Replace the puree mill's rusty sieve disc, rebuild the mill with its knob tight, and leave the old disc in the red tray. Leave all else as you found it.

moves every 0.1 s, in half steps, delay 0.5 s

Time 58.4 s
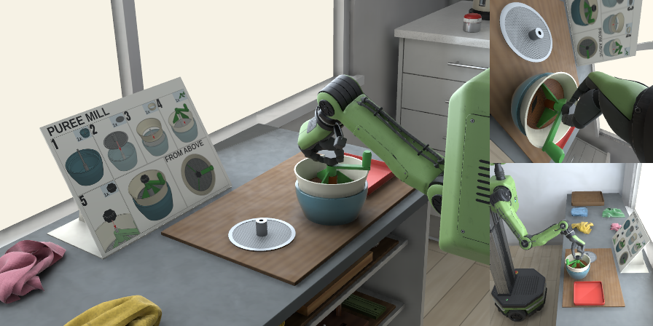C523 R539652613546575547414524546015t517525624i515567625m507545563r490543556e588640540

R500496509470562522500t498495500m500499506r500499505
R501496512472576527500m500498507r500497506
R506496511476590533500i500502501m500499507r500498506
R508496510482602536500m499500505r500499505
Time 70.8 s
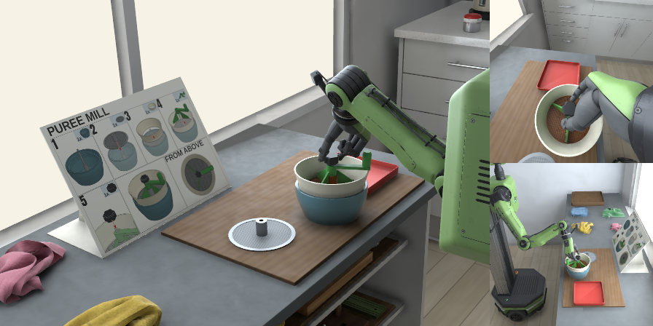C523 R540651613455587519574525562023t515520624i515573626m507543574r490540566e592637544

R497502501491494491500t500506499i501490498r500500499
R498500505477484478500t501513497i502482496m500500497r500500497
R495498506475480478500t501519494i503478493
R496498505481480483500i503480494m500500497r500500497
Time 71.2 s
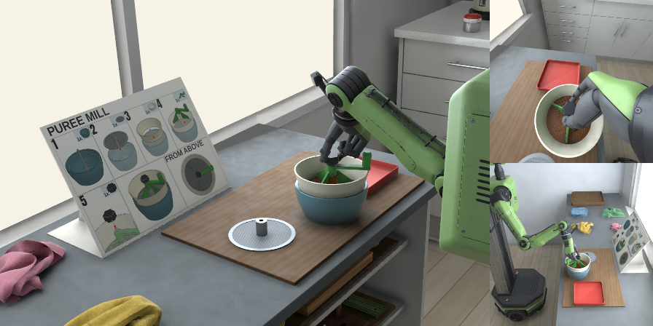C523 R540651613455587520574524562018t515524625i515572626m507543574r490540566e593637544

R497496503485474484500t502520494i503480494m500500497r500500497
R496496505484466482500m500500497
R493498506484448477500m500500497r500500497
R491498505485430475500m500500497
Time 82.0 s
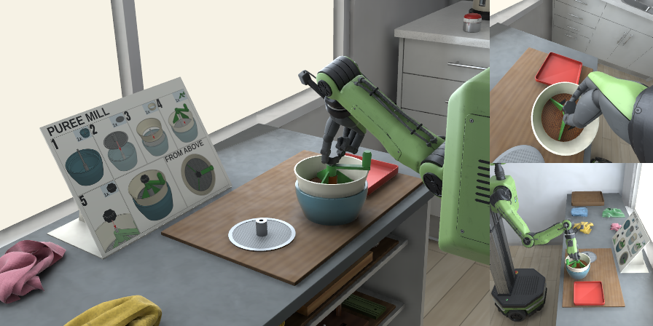C523 R540652614469595497567524570013t515528624i515568625m507544571r490540563e585631548

R487500499498392466500m500500497r500501497
R489500495504394467500
R491500491510398467500
R493502490517408468500m500501498r500501499
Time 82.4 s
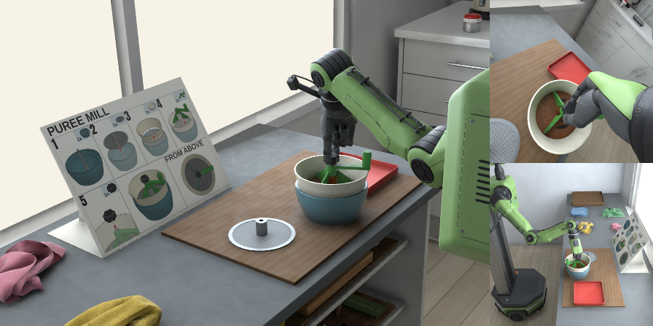C523 R540651614503597475518524595014t515527624i515568625m507544567r490541559e580626550

R495502491520418472500
R496502489521430474500
R498502490522442477500
R499502493521454483500
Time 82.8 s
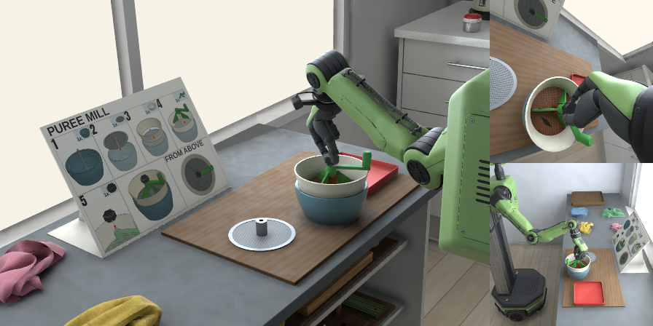C523 R539651614537593493457523587013t516527624i515568625m507544564r490541557e580629548

R501502494519464487500
R500500496512480492500
hold
hold
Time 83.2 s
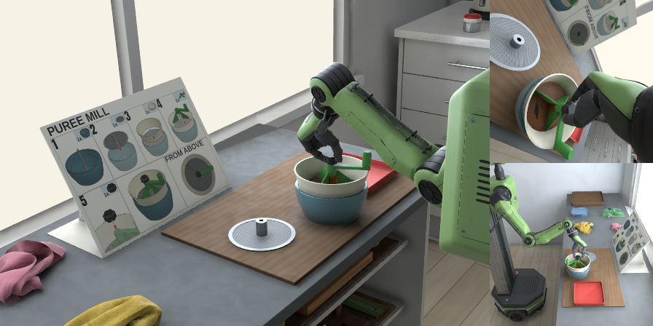C523 R539652613548581535420524554014t516527624i515567625m507545563r490542556e585636543

Rt499516496i502487497
Rt500505499i501495499
R498496499t500499500i500501500
R500494500497504501500t500498500i500502500
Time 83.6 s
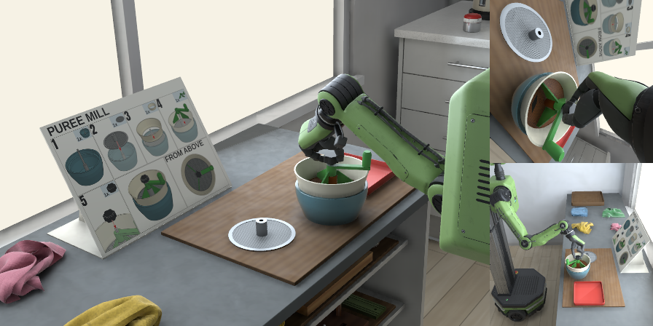C523 R539652613546575547414524546014t516527624i515567625m507545563r490542556e588640540

R499492502489518506500t500497500i500503500
R499492506480534511500t500496500i500504500
R500496509477548516500t499494500i500506500m500499505r500499504
R500498509477558521500i500504500m500498507r500498506
R503496508478568523500m500499508r500498507
R505496509481576527500t499499500m499500506r500499505
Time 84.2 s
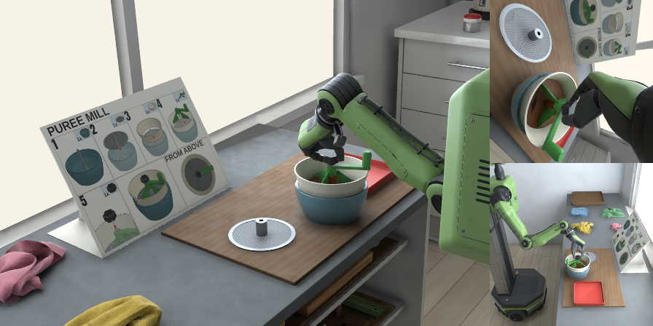C523 R539651613547578541417524550018t517524625i515570625m507545563r490542556e587638541

R507498508485584528500m499501504r500500504
R508498506489592530500
R509498504495598531500
R510498502501600531500m500500501
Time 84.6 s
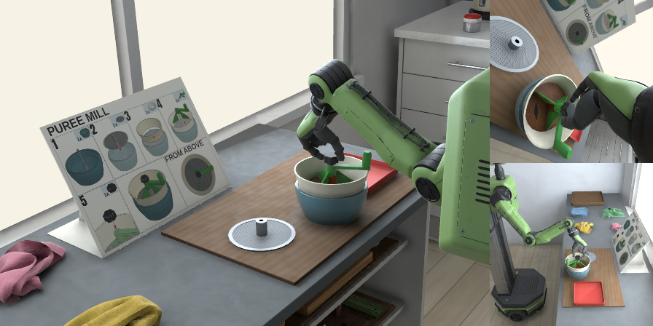C523 R539650613546588511436524573025t516519625i515575625m507543568r490541561e580631547

R511498501508598530500
R510500498511592529500
R509502495515580529500
R507500494519566526500
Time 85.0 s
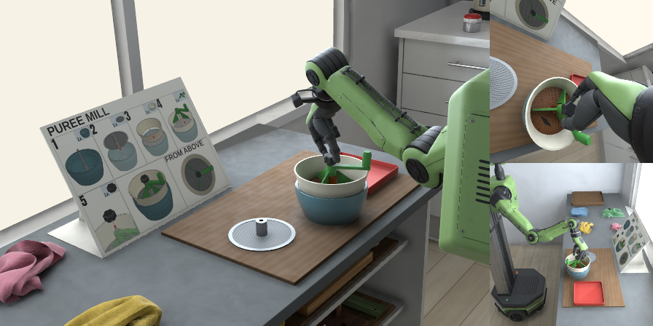C523 R539650614520595478489524596026t515518625i515575625m506544573r490540566e579626551

R505502494520550524500
R503502493519536522500
R502504495520524520500
R504504495520516518500
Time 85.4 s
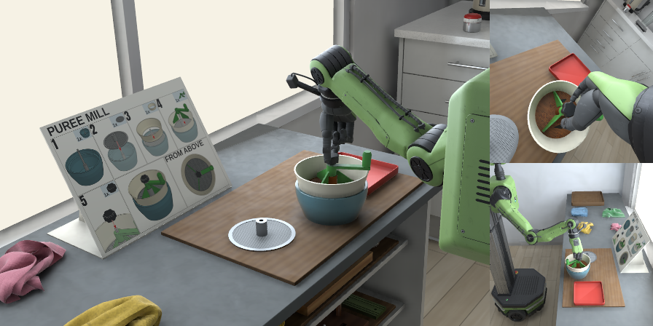C523 R540650614478597487555524580026t515518625i515575625m506543574r490540566e583628550

R502502496513508510500
hold
R497500501500500500500
hold
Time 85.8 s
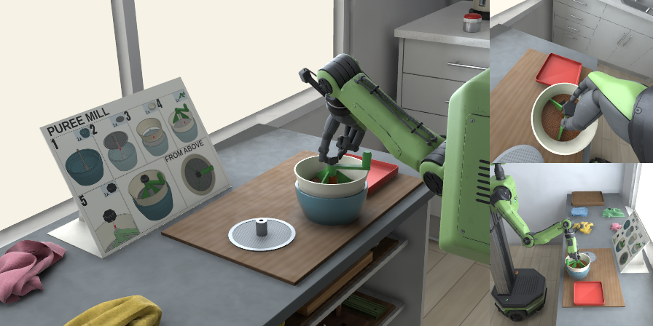C523 R540651613461592510573524564026t515518625i515575625m506543574r490540566e589634546

Rt500505500i500497501
R500500500498500499500t500506500i500496501
R501500503t500506500i500495500
R500500500503504503500t500505500i500493500
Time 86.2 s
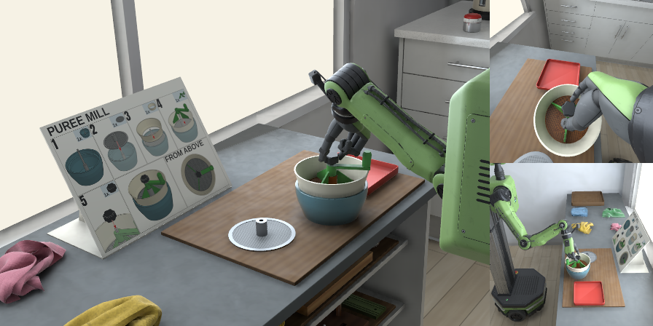C523 R540651613457589516574524563026t515518625i515575625m506543574r490540566e591636544

R501500498506506507500t500505500i500493500
R501502498502500501500t500503499i500495499
R499504502494494493500t500510497i501488497m500500498r500500498
R496502505486490487500t501518494i503482494m500500497r500500497
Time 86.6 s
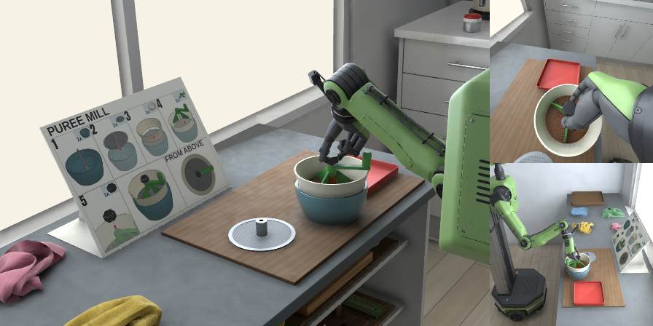C523 R540651613457589516574524563019t515524625i515572626m506543574r490540566e591636545

R496500505481484483500t501521494i503481494m500500497
R496500505480476480500t502521494i503481494m500500497r500500497
R496500505479468479500m500500497r500500497
R495500506480454476500m500500497
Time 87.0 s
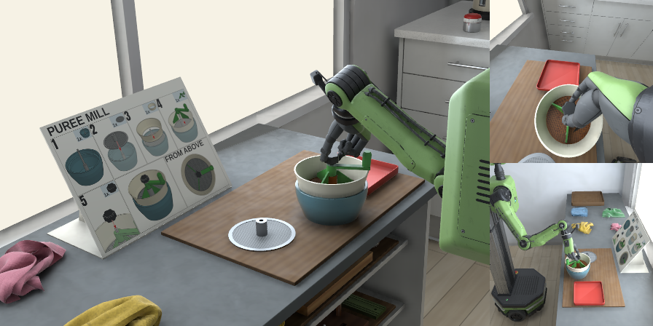C523 R541651614457589516574524563017t516525625i515569626m506543574r490540566e591636545

R493500506481440474500m500500497r500500497
R491500505485424471500
R489500504487410470500m500500497r500501497
R489500499493400468500
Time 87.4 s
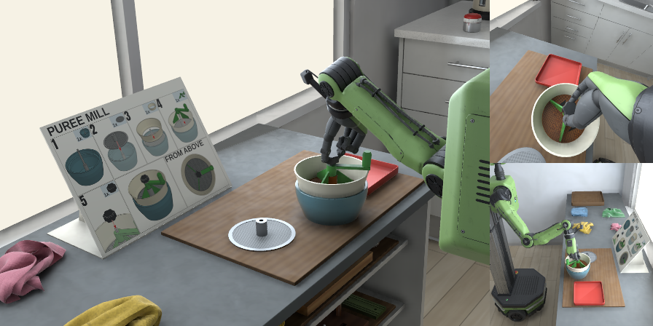C523 R540651614468595499568524570015t515526624i516568625m506544570r490540562e585631548

R490500498500394467500i501482495m500500497r500501498
R492500494506396468500
R493502492510402467500
R493502490516412470500m500501499r500501499
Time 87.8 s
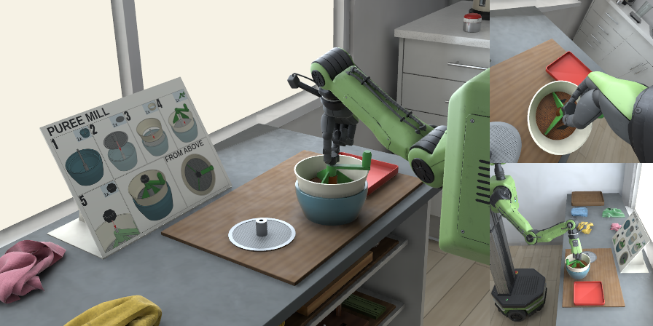C523 R540651614500597475523524594015t515526624i516567625m506544566r490541558e580626551

R495502491520422472500
R497504492522432475500
R499504493523444479500
R501504494521454483500
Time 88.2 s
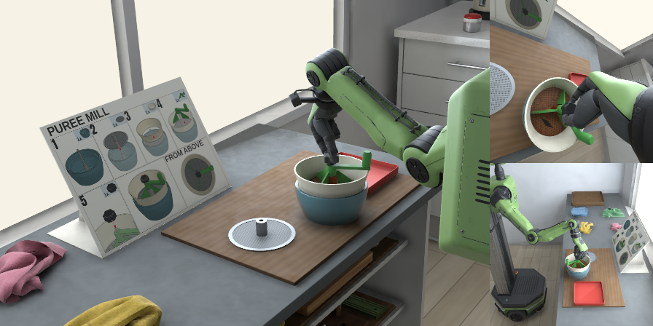C523 R539651614534593490463523590014t517526624i515567625m506544563r490542556e580629548

R500502496519466487500t498520494
R501502498512480492500
R500502500503494497500
hold
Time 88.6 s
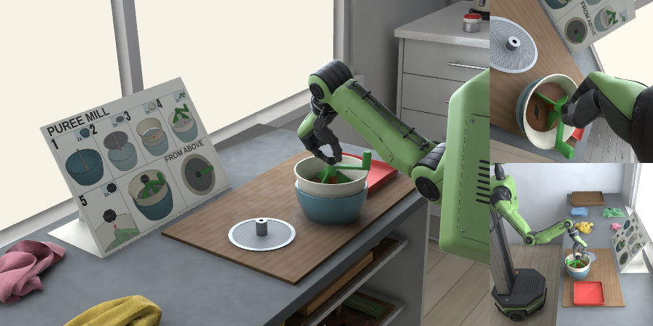C523 R539651613548582532422524557015t518526624i515567625m506545563r490543556e585636543

hold
R502498501t498516496i502487496
R500498500t500505499i501495499
R500498500t500499500i500501500
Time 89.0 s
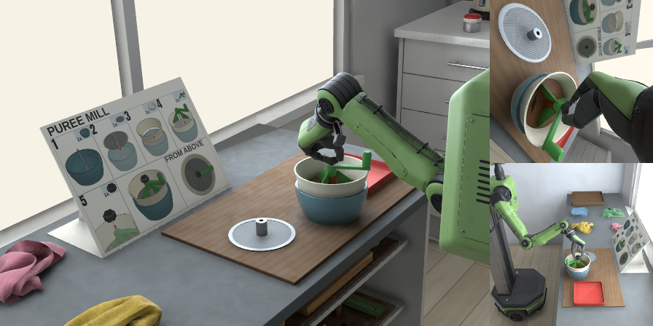C523 R539651613546575547414524545014t517526624i515567625m506545563r490543556e588639540

R500496500497502501500t500498500i500502500
R500492504490518507500t500497500i500503500
R499492506481536513500t500496500i500504500
R500494509475550517500t499494500i500506500m500499505r500498504
R500496509475560522500t498496500m500498507r500497506
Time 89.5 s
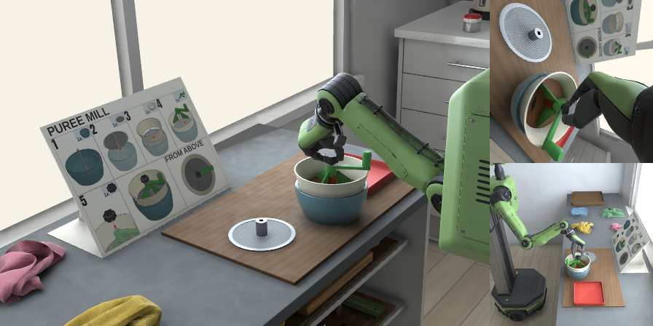C523 R539651613546576547414524546016t517525624i515568625m506545563r490543556e588639540

R505496509478570525500m500498508r500498508
R507496510480580528500m500500506
R507498508486588531500m500501504r500500504
R506498505490592531500m500501503
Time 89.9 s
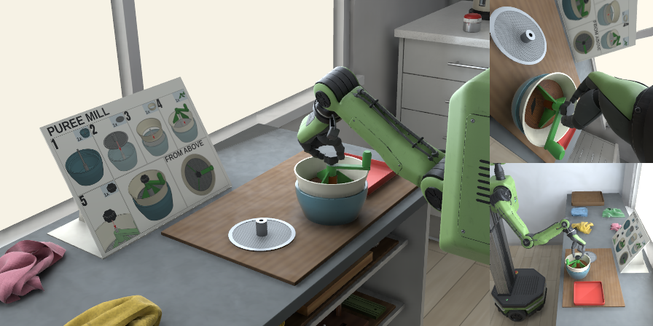C523 R539650613548584525426524562023t517521624i515573625m506544564r490542556e583634544

R507500503496592529500
R510500502501588527500
R509500500504580524500
R507502499506568520500
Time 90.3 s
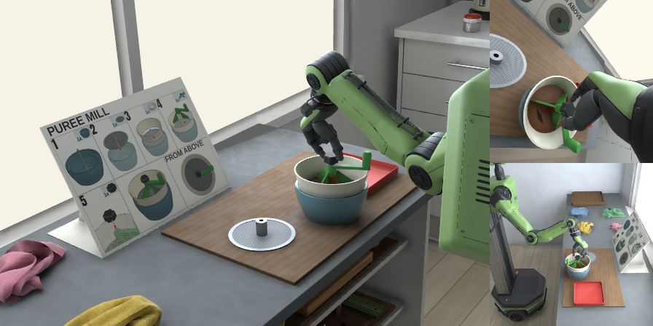C523 R539650614535593490461524589026t515518624i515576625m506543572r490540564e579627549

R504502500503540512500
hold
R501500498500502500500
R501500498
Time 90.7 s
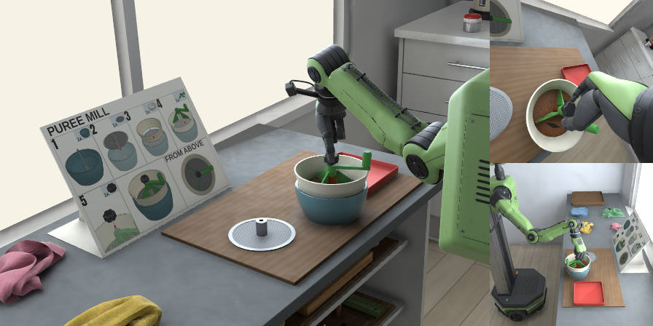C523 R540650614501597475520524595026t515518624i515576625m506543574r490540565e580626551

Rt499504500i500496500
R499500502t499505500i500495500
R499502502t500505500
Rt500504500i500495500
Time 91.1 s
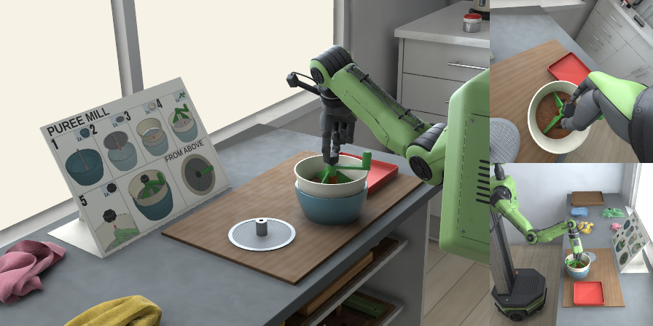C523 R540650614488597479542524587026t515518624i515576625m506543574r490540565e581626551

R500504500t500504500i500495500
Rt500499500i500495500
R500504500501496498500i500495500
R497502501499474493500t500504499i500497499
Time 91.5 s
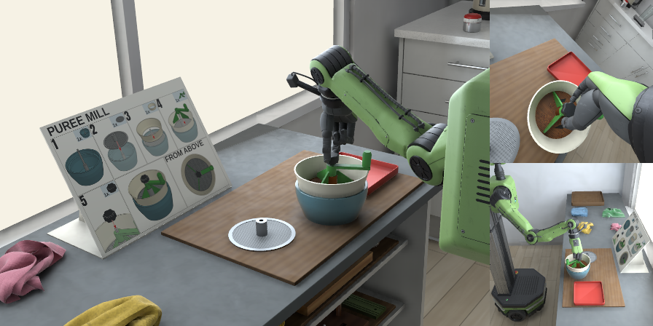C523 R540650614488597479542524588021t515522624i515572625m506543574r490540565e581626551

R495500502496450485500t501513497i501490497m500500498r500501499
R492500499495430478500t502519495i503485495m500500497r500500497
R490498498498416475500i502485496m500500497
R491498496502406470500t500517496i502484496m500500497r500500497
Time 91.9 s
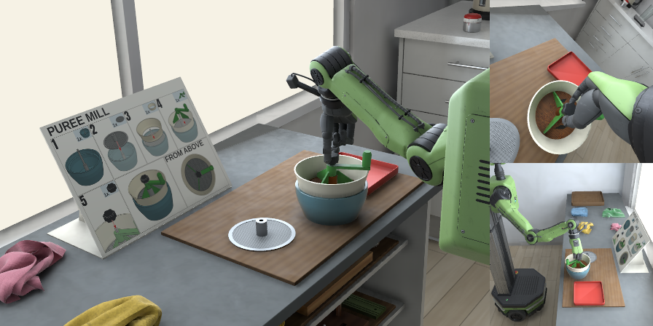C523 R540651614488597479541524588018t515523625i515568625m506543574r490540565e581626551

R490500493508400468500i502484495m500500497r500500497
R491500491513404466500t499518495i503482494m500500497
R493502490519410469500t499519495m500500497r500500497
R496502489522422471500m500500497
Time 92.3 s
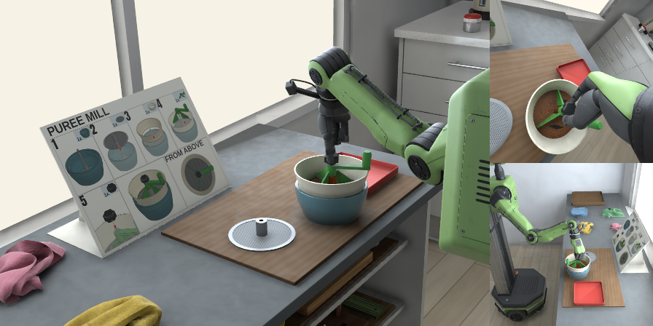C523 R540651614511596476505524597014t516526624i516566625m506543572r490540564e579626550

R498502490524434476500m500500497r500501497
R500502491524448480500
R501502494520460485500m500501498
R499502497510478492500m500501498r500501499
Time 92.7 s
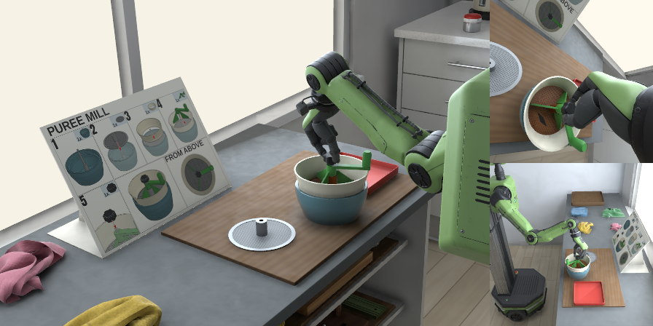C523 R539651614543590504444523579014t517526624i515566625m506544568r490540560e581632546

R500500500503494497500
R500500500
Rt498519494r500501499
Rt498514496i502486496
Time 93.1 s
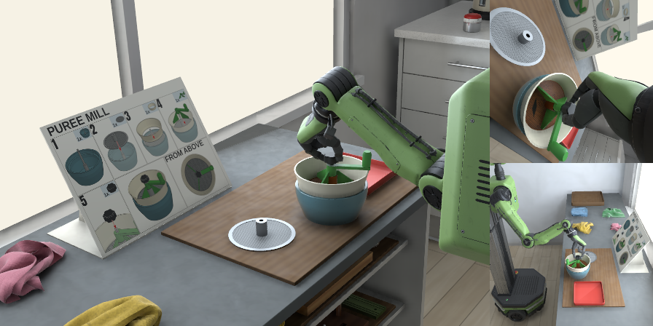C523 R539651613547577544416524548014t517526624i515566625m506544565r490541557e587639541

R500498500t500505499i501495499
Rt500499500i500501500r500499501
R500496500t500498500i500502500
R500496500498502499500t500497500i500503500
R499494502490518507500t500496500i500504500
R500492504481536513500t499494500i500506500m500499505r500499504
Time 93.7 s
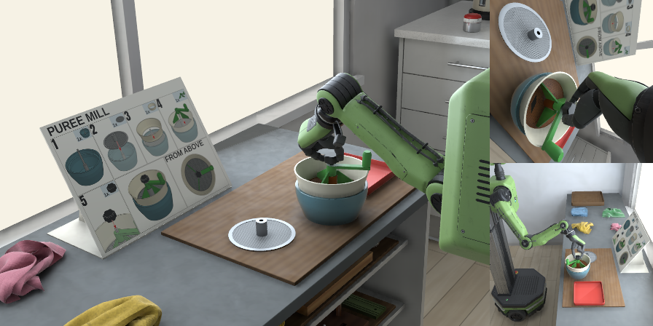C523 R539651613546576546415524546015t516525624i515566625m506545563r490543556e588639541

R500494509477548516500t499496500i500505500m500500506r500499505
R500496509476556520500t499498500i500504500m500500506r500499506
R503496508478566523500m500500506r500500505
R505496509481576527500t499500500m500499505r500500504
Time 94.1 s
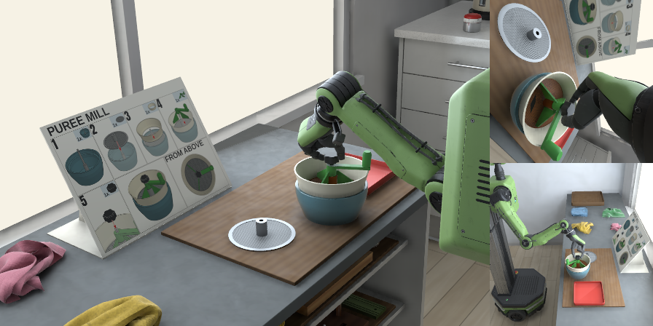C523 R539651613547578541417524550020t517522624i515569625m506545563r490542557e586638542

R507498508487586529500
R508498506490592531500
R509498504495596531500r500500501
R510500502501600531500
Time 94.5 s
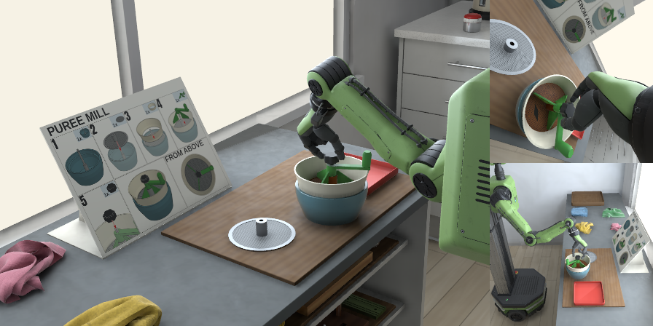C523 R539650614544590506441524577026t516518624i515575625m506544570r490540563e580630547

R509500500506598531500
R510498498511590529500
R509500495515580529500
R508502493518568528500
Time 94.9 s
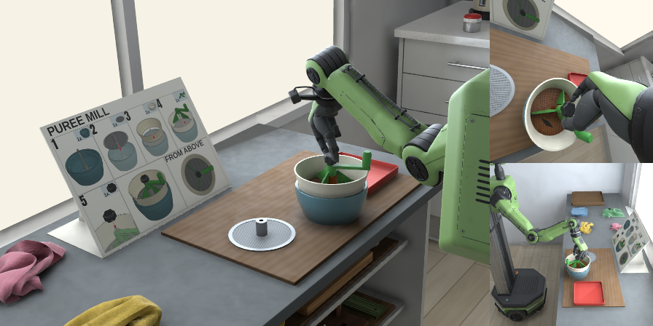C523 R540650614515596476497524597026t515518624i515575625m506543574r490540566e579625551

R505502494516548523500
R502502495516530518500
R502504495521524521500
R504504495525522522500
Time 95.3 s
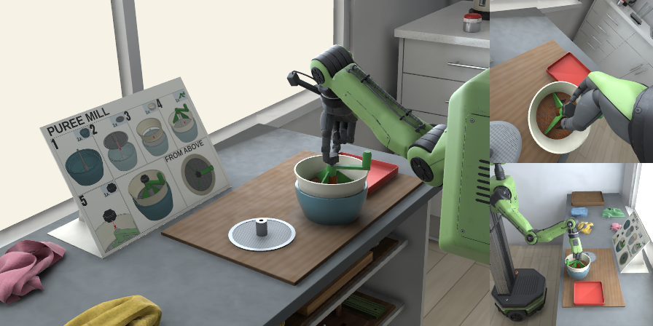C523 R540650614475596490560524577026t515518624i515575625m506543574r490540566e582628550

R504502495515514516500
hold
R497500501500500500500
hold
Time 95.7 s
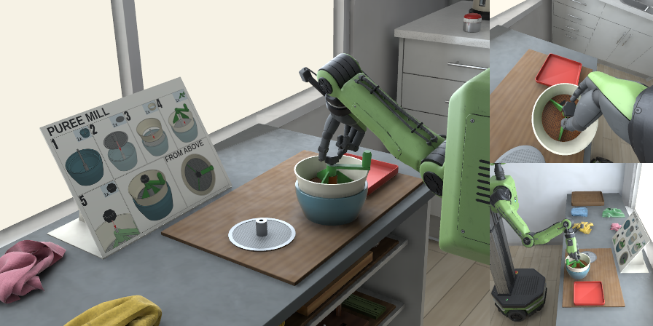C523 R540651613460591512573524564026t515518624i515575625m506543574r490540566e588634546

hold
hold
R501502498505502504500t500505500i500496500
R501502498510502507500
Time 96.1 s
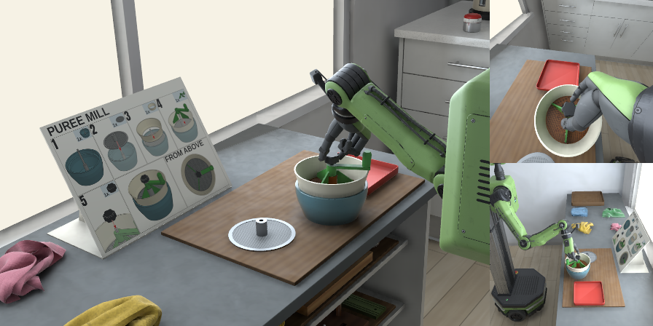C523 R540650613456588518575525562026t515518624i515575625m506543574r490540566e592636544

R501502498504500502500t500505500i500496500
R498500499496498498500t500504500i500496500
R497502501498500499500t500504500i500496500
R497502501498500499500t500504500i500496500
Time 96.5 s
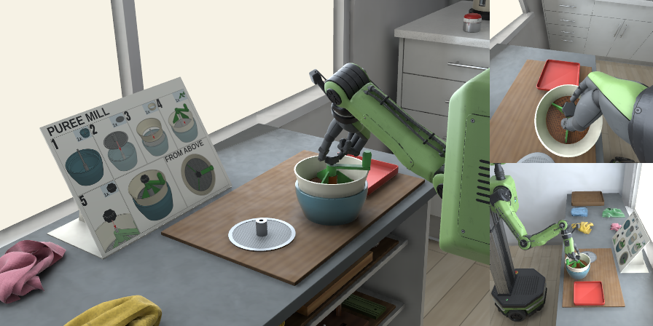C523 R540651613455587519575525562025t515519624i515575625m506543574r490540566e592637544

R498500504488492488500t500504500i500501500
R496498505475482478500t500504499i501496499
R495498506474476475500t501511497i502489498m500500498r500500498
R498500505479472479500t501518495i502481495m500500497r500500497
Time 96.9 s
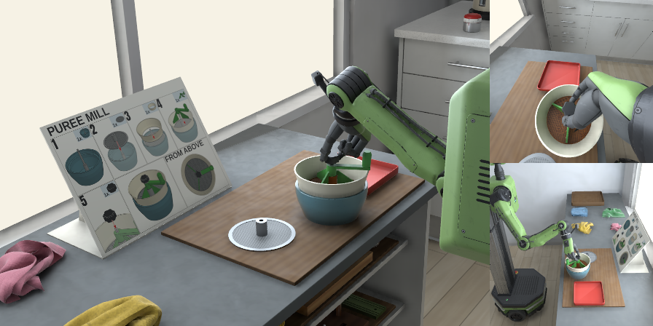C523 R540651613455587520574524562017t515525624i515570625m506543574r490540566e593637544

R496498505481458478500t501519494i502480494m500500497
R495498506481440474500t501520494m500500497r500500497
R491498505483422470500t501520494m500500497r500500497
R490498502487410470500i503482495m500500497
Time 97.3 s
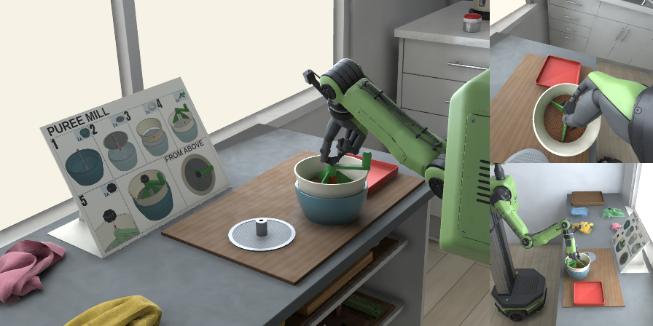C523 R540651614465594503570524567014t515527624i515569625m506543573r490540566e586632547

R491498500494406471500m500500497r500500497
R490500498498404471500
R491500496502408472500m500500497r500501497
R491500496507416475500
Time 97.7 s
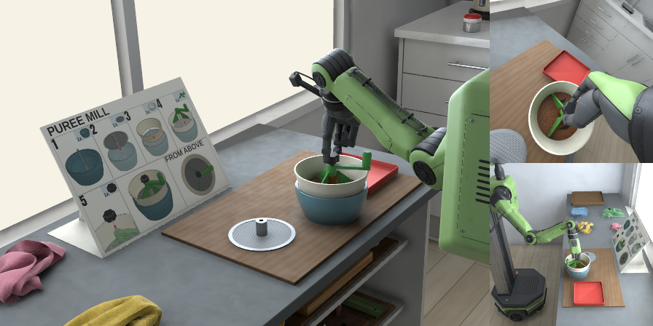C523 R540651614494597477533524591013t516527624i515567625m507543569r490541561e581627550

R494500495508430477500
R495500496508446482500m500501498r500501498
R496500498507468490500
hold
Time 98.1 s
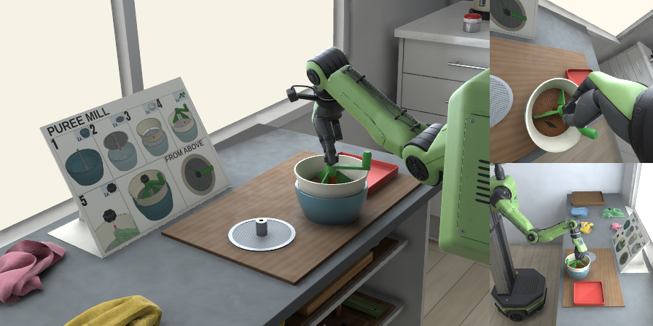C523 R539651614530594485471524593013t516527624i515567625m507543565r490541558e579626550

hold
Rt499516496i502487497m500501500r500501500
R500498500t500505499i501496499m500501500r500501500
R500496500t500499500i500501500m500499500r500499500
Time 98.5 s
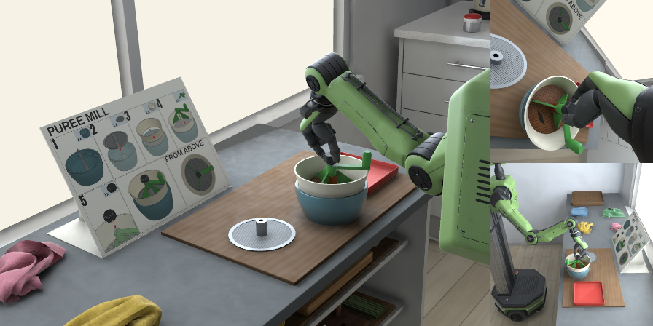C523 R539651614542591502445524580014t517527624i515567625m507544563r490542556e580630547

R501494503499506502500t500498500i500502500m500499500r500499500
R503492503496536514500t500497500i500503500
R506492505494568528500t500497500i500504500
R509494504499588537500t499494500i500505500m500499505r500499505
R510498502503594541500i500504500m500500506r500499506
R512500499511592543500m500500506r500500507
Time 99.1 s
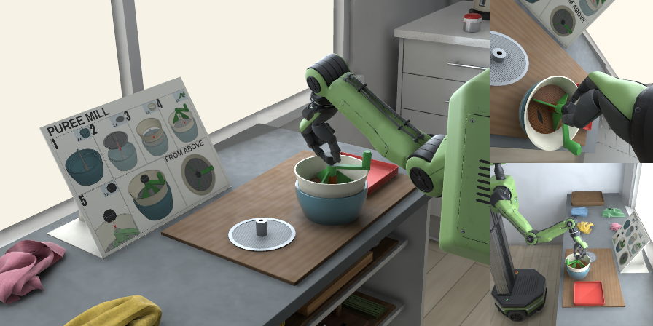C523 R539651614542591501446524581017t517524625i515569625m507544563r490542556e580630547

R511500496517586545500m500500506r500499505
R510502493521574545500i500501500m500500505r500499504
R510502493524560544500t499500499
R507502494526544540500
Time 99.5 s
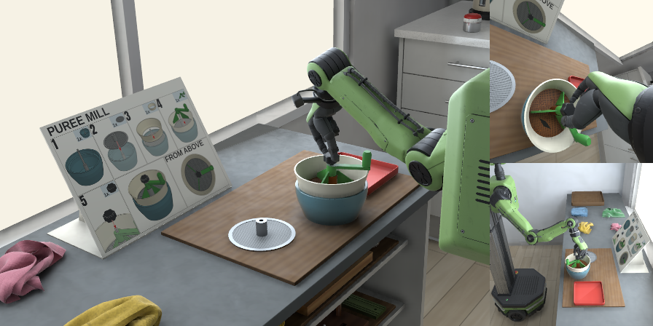C523 R539650614512598484497517599024t516519625i515574625m507543567r490541560e582628549

R505504494525530538500t499500500m500500501r500500501
R505506494523518532500
R504506495521510527500
R501502498512504517500
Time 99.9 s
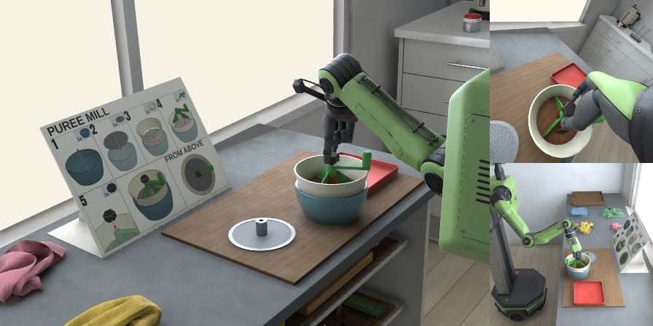C523 R540650614477597500543510590026t516518625i515575625m507543573r490540565e591635546

R498500499504502506500
hold
hold
R501500498501502503500t500505500i500497500
